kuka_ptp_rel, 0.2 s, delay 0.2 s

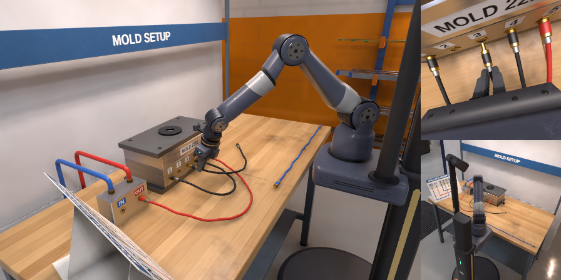R joints -39 55 73 -22 39 55, 553 329 58, 35 -2 -94, -1 -100 1, 9. Torso joints 588. Base. Camera -2 1139 588, 49 -78 -39, -85 -52 -3

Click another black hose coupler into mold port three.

PTP_REL {A1 0.37, A2 0.42, A3 -0.86, A4 0.32, A5 0.30, A6 -0.70}
GRIP(0.0)
